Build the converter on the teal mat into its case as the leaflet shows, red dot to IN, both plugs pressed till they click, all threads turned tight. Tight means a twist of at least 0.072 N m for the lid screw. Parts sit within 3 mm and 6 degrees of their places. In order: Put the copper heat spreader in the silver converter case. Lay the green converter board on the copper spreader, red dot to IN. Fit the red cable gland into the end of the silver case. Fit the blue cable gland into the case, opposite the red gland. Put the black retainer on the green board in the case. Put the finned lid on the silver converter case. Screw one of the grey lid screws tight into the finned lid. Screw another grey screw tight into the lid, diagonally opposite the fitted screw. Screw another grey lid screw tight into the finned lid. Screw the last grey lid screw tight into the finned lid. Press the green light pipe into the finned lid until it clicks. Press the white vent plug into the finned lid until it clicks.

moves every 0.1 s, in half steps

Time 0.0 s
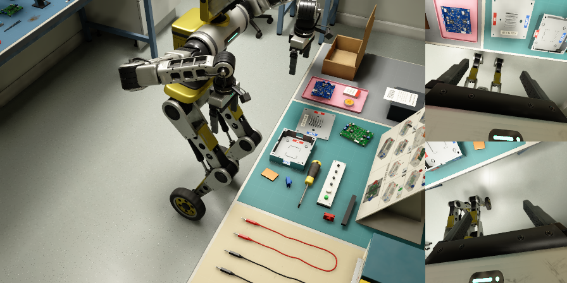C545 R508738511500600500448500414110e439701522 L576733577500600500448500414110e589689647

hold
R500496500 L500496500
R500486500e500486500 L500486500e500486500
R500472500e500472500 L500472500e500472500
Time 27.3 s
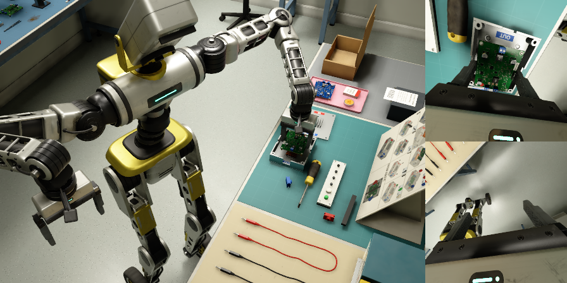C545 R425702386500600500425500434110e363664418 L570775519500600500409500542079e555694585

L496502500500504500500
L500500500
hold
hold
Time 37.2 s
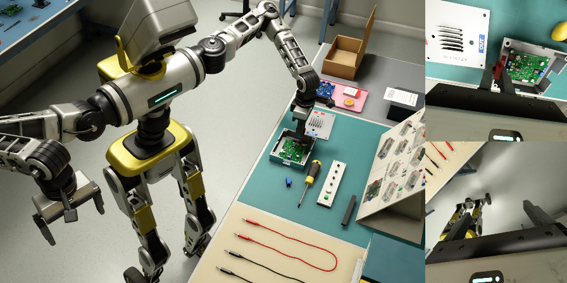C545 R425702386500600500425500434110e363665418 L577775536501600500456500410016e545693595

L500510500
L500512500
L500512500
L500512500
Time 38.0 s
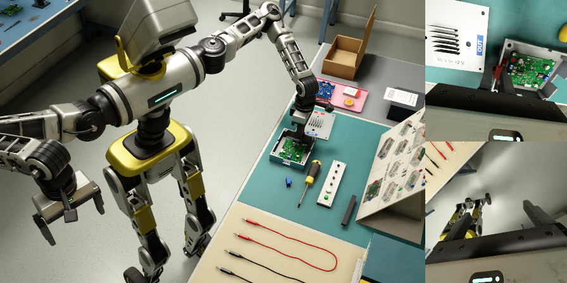C545 R425702386500600500425500434110e363665418 L577780536500600500456500410016e547693593

L500510500
L500508500
hold
hold
L500502500500500500510
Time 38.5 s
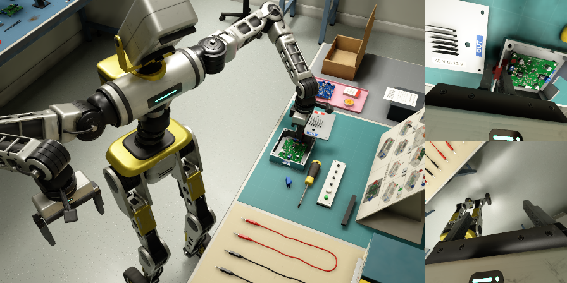C545 R425702386500600500425500434110e363665418 L577781536500600500456500410016e547693593

L500502500500500500507
hold
hold
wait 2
L500492500
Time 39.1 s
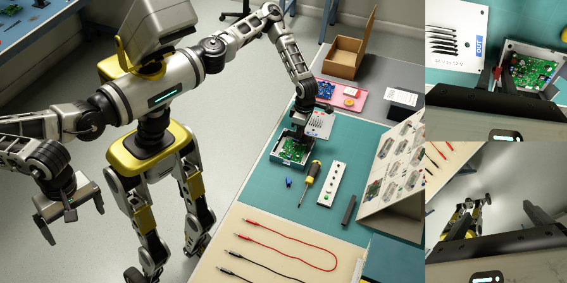C545 R426702386500600500425500434110e363665418 L577782536500600500456500410023e547693593

L500484500
L500474500
L500468496
L493466477500508500500
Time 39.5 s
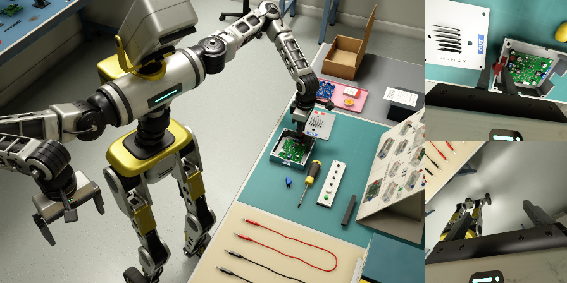C545 R425702386500600500425500434110e363665418 L577777536501600499456500410023e546692594

L486468453500520500503
L479476424501540502500
L473486404501554502500
L471494394500562500500
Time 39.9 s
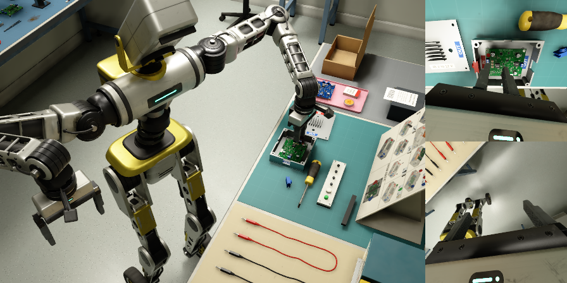C545 R425702386500600500425500434110e363665418 L573771521500600500434500425026e554694587

L470498392500564500500
L468502393500564500500e563506405
L469506395500562500500e555502398
L474508401500558500500e544504403
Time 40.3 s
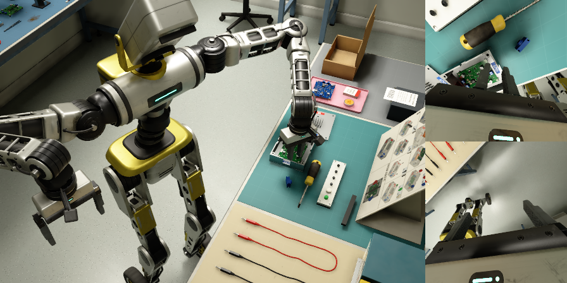C545 R426702386500600500425500434110e363664418 L566772498500600500407500464026e567695567

L476514414500552500500e532506411
L484516439498538501500e519506433
L490514465498522501500e508508463
L494510487500510500500
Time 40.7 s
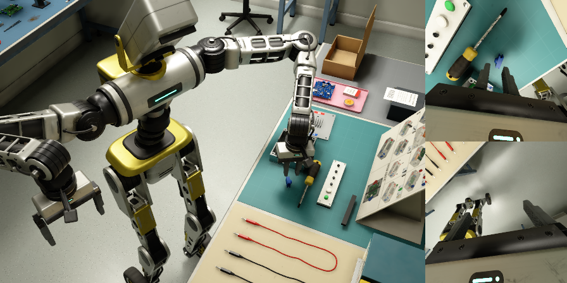C545 R425702386500600500425500434110e363665418 L563774485500600500400500492026e571697552

hold
hold
hold
hold
L500516500498502501500
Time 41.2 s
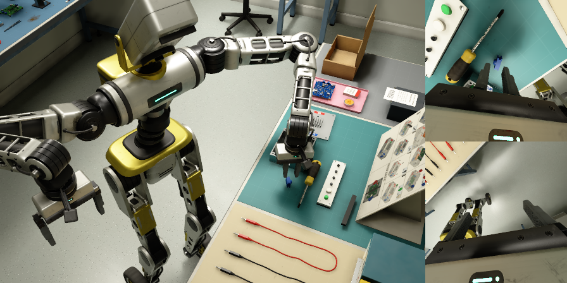C545 R426702386500600500425500434110e363665418 L562775484500600500400500494026e572697551

L499532498498506501500
L499534498
L499526498
L500520500
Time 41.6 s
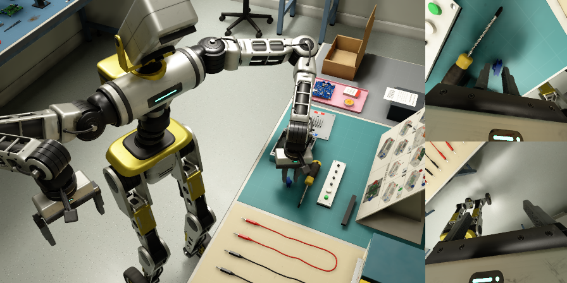C545 R426702386500600500425500434110e363665418 L562782483499600500400499497026e572700550

L500518500
L500514500
L500510500
hold
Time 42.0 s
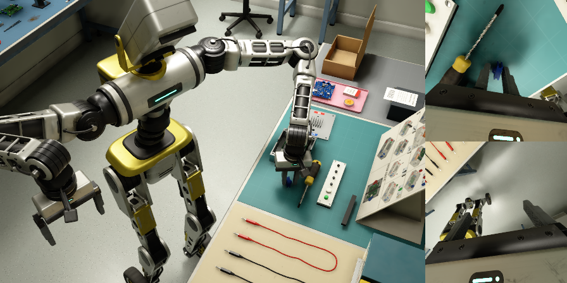C545 R426702386500600500425500434110e363665418 L562785483499600500400499497026e572701549

hold
L500500500500500500486
hold
hold
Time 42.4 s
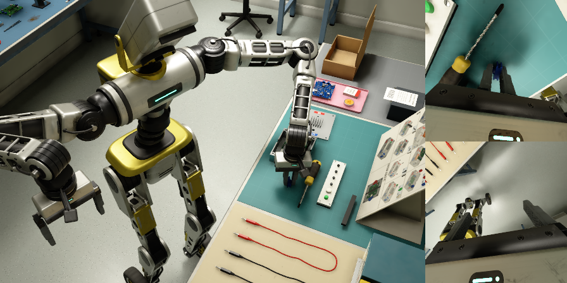C545 R425702386500600500425500434110e363665418 L562785483499600500400499497016e572701549

hold
hold
L500500500500500500494
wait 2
L500490500
L500478500
L500466500
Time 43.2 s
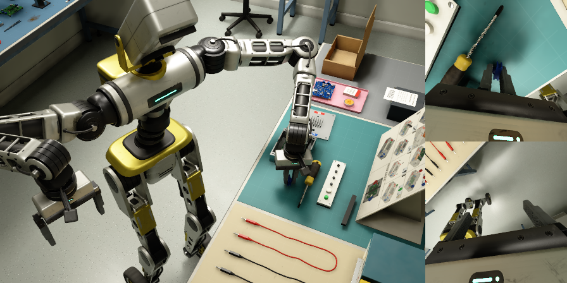C545 R426702386500600500425500434110e363665418 L562782483499600500400499497016e572700550

L500460500500502500500
L499464503502514499500
L498472505500532500500
L501478515500560500500e497484517
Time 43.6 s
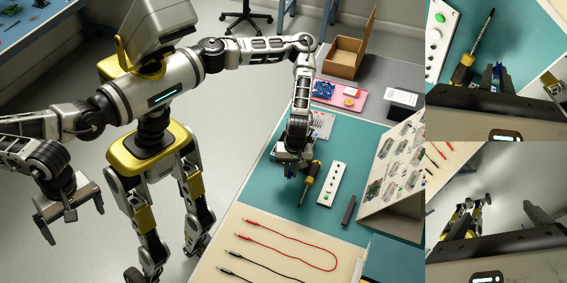C545 R425702386500600500425500434110e363665418 L562775484500600500401500514016e571698552

L500480527500586500500
L498484532502598499500
L500490536502600499500
L500494536500600500500
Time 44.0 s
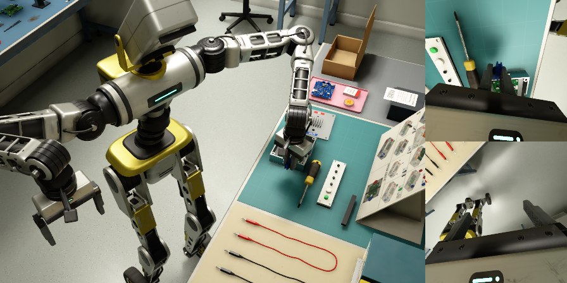C545 R425702386500600500425500434110e363665418 L562772491500600501428500570016e570696559

L498496537500602500500
L498500537500602500500
L500504536500600500500
L498510532500594500500
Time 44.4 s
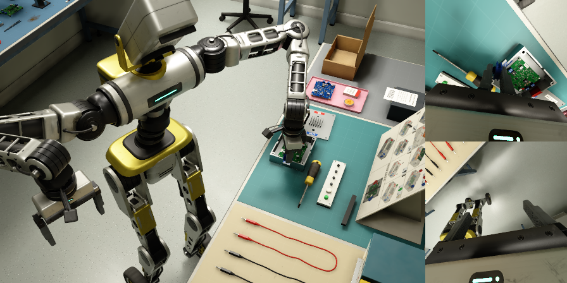C545 R425702386500600500425500434110e363665418 L561772499500600500504500600016e567695567

L498512528502584499500
L500512518502562499500e497494512
L502510508500538500500
L500506500500518500500
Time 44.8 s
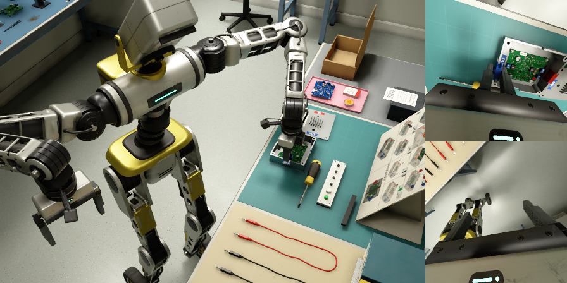C545 R425702386500600500425500434110e363665418 L561774502501600500541500591016e565695570

L500502500
L500500500
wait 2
L500502500498500501500
L500506500
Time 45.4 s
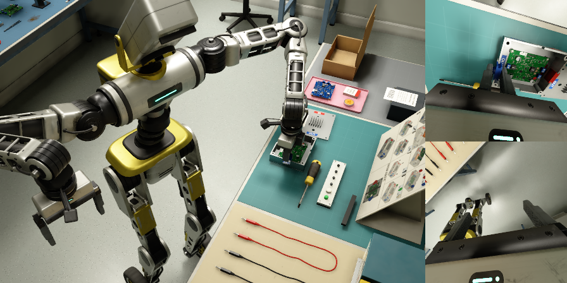C545 R425702386500600500425500434110e363665418 L561774502500600500544500590016e565695570

L501510502
L500512500
L500512500
L500510500
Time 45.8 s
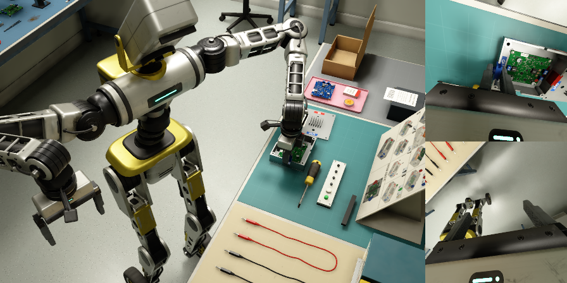C545 R426702386500600500425500434110e363665418 L561777503500600500544500590016e565695570

L500510500
L500512500
L500512500
L500512500
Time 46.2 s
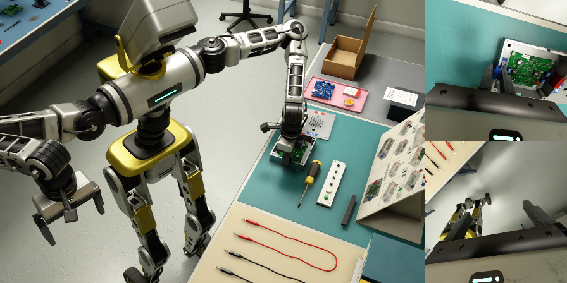C545 R426702386500600500425500434110e363665418 L561779503500600500544500590016e566696569

L500512500
L500510500
L500508500
hold
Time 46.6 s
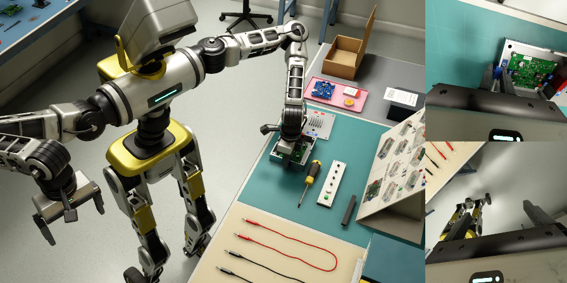C545 R425702386500600500425500434110e363665418 L561781503500600500544500590016e566697568

hold
L500502500500498500510
L500502500500498500507
hold
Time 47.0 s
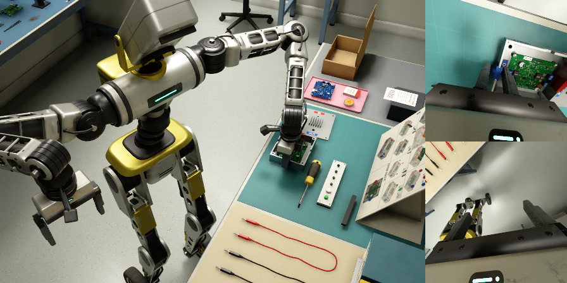C545 R426702386500600500425500434110e363665418 L561782503500600500543500590024e566697568

hold
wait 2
L500492500
L500484500
L500476500
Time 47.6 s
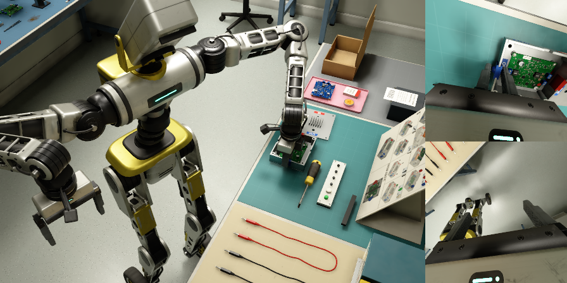C545 R426702386500600500425500434110e363665418 L561780503500600500543500590023e566696569

L503470496
L517466481500490500500
L534470464500478500503
L552478442500456500500
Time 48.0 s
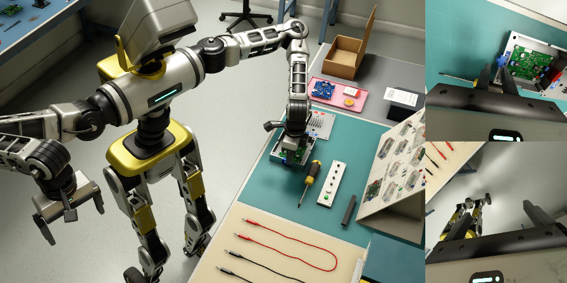C545 R425702386500600500425500434110e363665418 L565773499500600500536500593026e567695567

L564484427500436500500e528492429
L572490419500428500500e526492421
L574494419500426500500e521498419
L573498420500426500500e515506413
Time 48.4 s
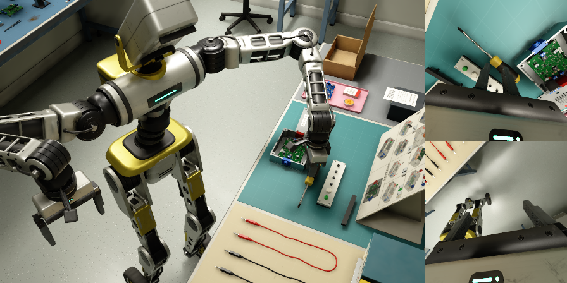C545 R426702386500600500425500434110e363665418 L580771482500600500485500599026e572694550

L572502419500428500500e510506411
L572506419499428498500e504508407
L573508420499428498500
L569510427500432500500
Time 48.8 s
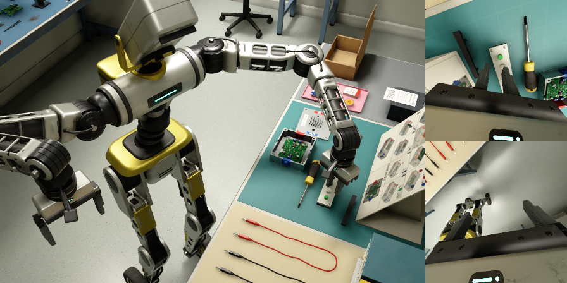C545 R425702386500600500425500434110e363665418 L595772464500600500436500577026e573696530

L560514435500440500500
L543516455499456498500
L525516474499472498500
L514510491
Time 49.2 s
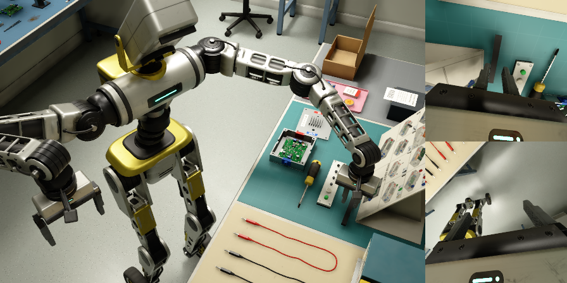C545 R426702386500600500425500434110e363665418 L604775454499600500414499550026e569701514

hold
L501500502499500498500
hold
hold
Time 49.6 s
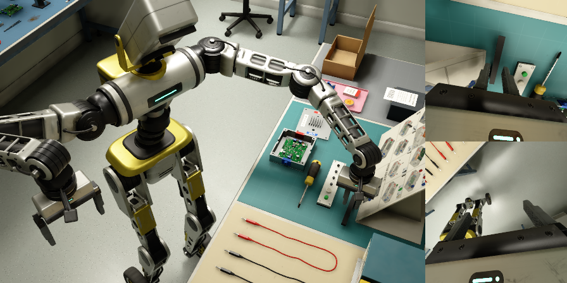C545 R425702386500600500425500434110e363665418 L605775453500600499413500549026e569701514

L502514499502498499500
L502528499502494499500
L499526498
L500518500
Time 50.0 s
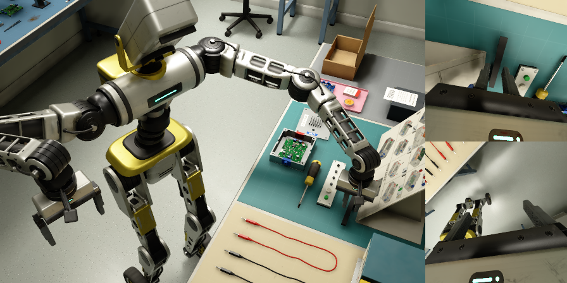C545 R426702386500600500425500434110e363665418 L605779453500600500412500547026e568704512

L500516500
L500518500
L499514498
L500510500
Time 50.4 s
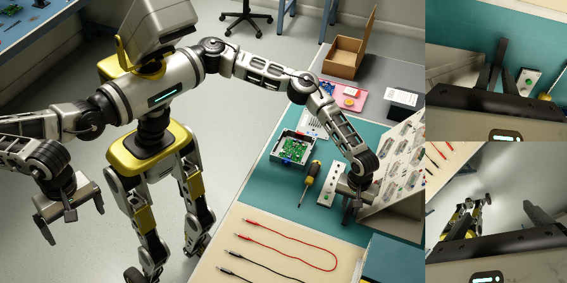C545 R426702386500600500425500434110e363665418 L605783453500600500412500547026e567706511

hold
hold
L500500500500500500483
hold
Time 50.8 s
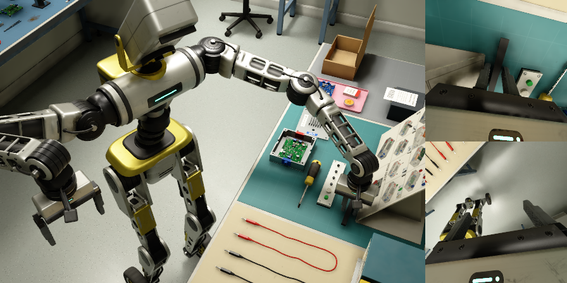C545 R426702386500600500425500434110e363665418 L605783453500600500412500547026e567706511

hold
hold
hold
L500500500500500500495
L500500500500500500504
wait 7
L500490500
L500480500
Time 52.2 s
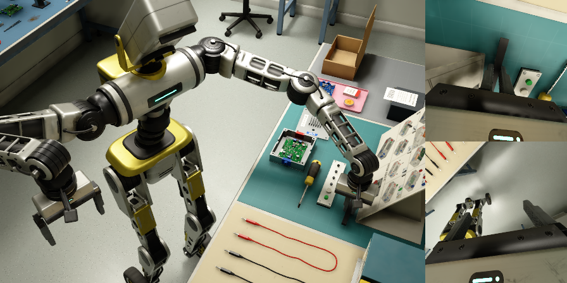C545 R426702386500600500425500434110e363665418 L605782453500600500412500547013e567706511

L500466500
L498460505500498500500e511468513
L490460520501490502500e514466538
L478466542501480502500e520470564
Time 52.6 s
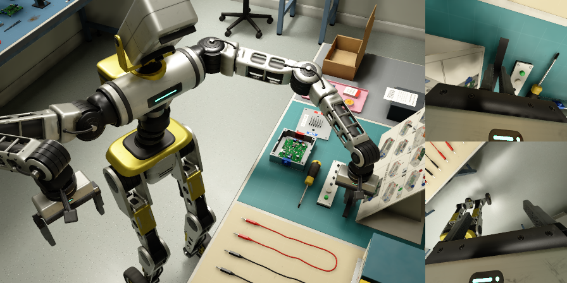C545 R425703386500600500425500434110e363665418 L603774456500600500409500542013e570700515

L465476566500460500500
L454482584500442500500
L449488592501436502500
L449492592501434502500
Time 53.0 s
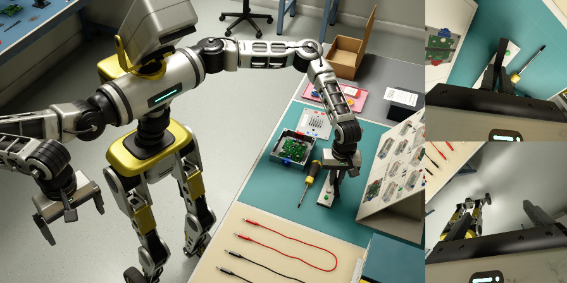C545 R425702386500600500425500434110e363665418 L595770472501600500400501508013e573695537

L449496592501432502500e491488600
L450496593501432502500e484488599
L450498593501434502500
L448502594501434502500
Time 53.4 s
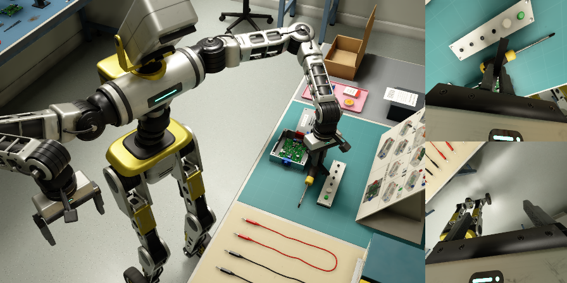C545 R425702386500600500425500434110e363665418 L583769494500600500411500454013e570693559

L450504593500434500500
L451504591500434500500
L454506584501438502500
L459510576501444502500
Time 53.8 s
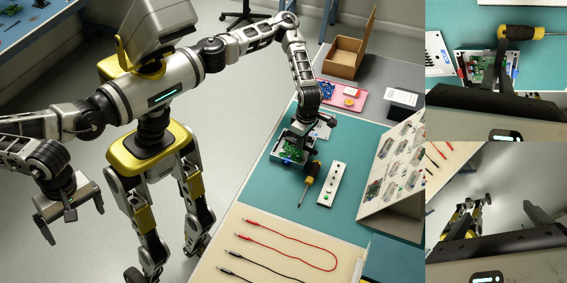C545 R425702386500600500425500434110e363665418 L573771513500600500443500418013e560694579

L471512554500460500500
L482512531500476500500
L493508512501488502500
hold
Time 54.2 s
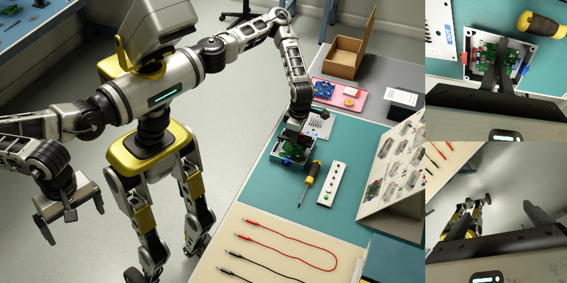C545 R425702386500600500425500434110e363665418 L569773520499600500457500410013e554694586

hold
hold
L500502500
L502506499501500497500
L502510499
